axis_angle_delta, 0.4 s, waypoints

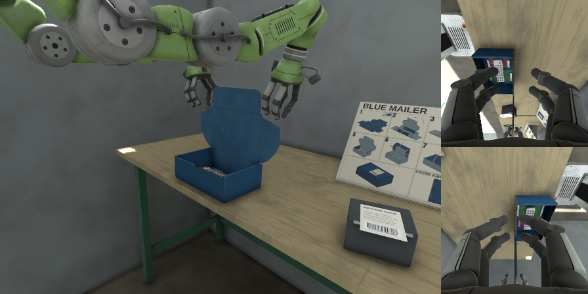R 655 -168 1053, 0 28 -96, -100 -4 -1, 17, tips 19 -16 146, 18 16 146, -18 17 147, -18 -16 147. L 653 164 1052, 1 -28 -96, 100 -1 1, 55, tips 18 35 146, 18 -35 146, -18 -35 146, -18 35 146. Base. Camera 27 -616 1165, 65 71 -28, 74 -67 1

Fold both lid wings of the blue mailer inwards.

right position: -0.2 1.0 -4.1; rotation: 0.44 0.05 -0.89 0.5; gripper: 1.7; thumb: 0.0 0.0 0.0; index: 0.0 0.0 0.0; middle: 0.0 0.0 0.0; ring: 0.0 -0.1 0.0
left position: -0.2 -1.3 -4.1; rotation: -0.14 -0.67 0.73 0.2; gripper: 2.0; thumb: 0.0 -1.9 0.0; index: 0.0 2.0 0.0; middle: 0.0 1.9 0.0; ring: 0.0 -1.8 0.0
base: 0.0 0.0 0.0
